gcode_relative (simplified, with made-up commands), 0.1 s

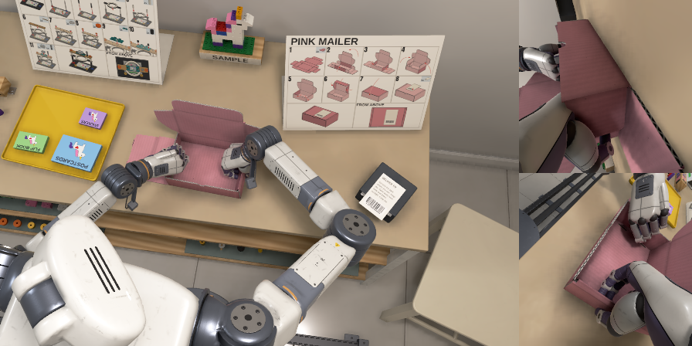R 512 -96 27, 1 -22 -98, -4 97 -22, 16, tips 15 33 122, 23 63 123, 6 64 124, -10 44 56, -22 42 51. L 542 108 25, 83 9 -55, -10 99 0, 0, tips 16 -36 106, 20 -50 107, 6 -45 62, -10 -43 56, -22 -42 51. Base. Camera 48 -254 1330, 34 8 -94, 23 -97 0

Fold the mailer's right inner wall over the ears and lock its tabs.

T1 G91 G1 X0.4 Y-0.5 Z1.1 A3.8 B0.1 C0.0 S0.0
